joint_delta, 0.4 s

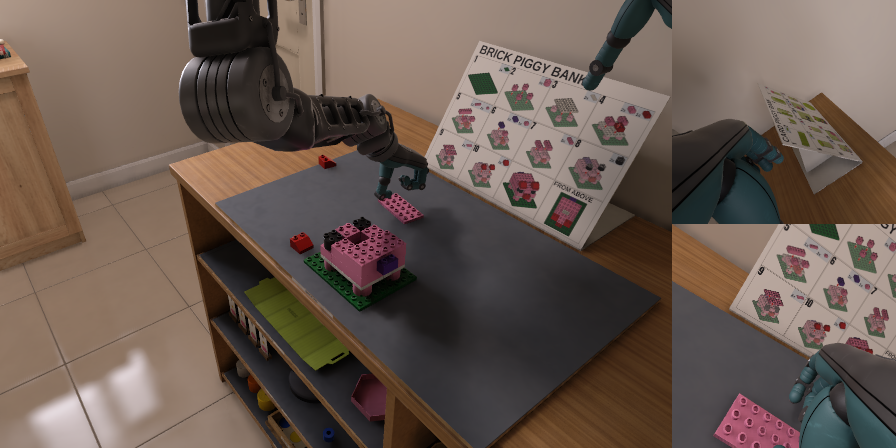R joints 28 21 -123 100 -19 -41 55, 35 55 46, 0 2 -100, 15 99 2, 28, tips 16 18 106, 16 77 107, 6 44 74, -10 40 66. L joints 66 21 -81 115 32 -98 85, 459 -29 407, 0 0 -100, -100 0 0, 96, tips 15 12 123, 21 -106 124, 4 -106 125, -13 -107 122. Torso joints 605. Base. Camera 680 -590 614, -66 49 -58, 60 80 -1

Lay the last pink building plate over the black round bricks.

R504497497491502516498501t500500500i500500500m500500501r500499501 L500500500500500501500500 B500500500
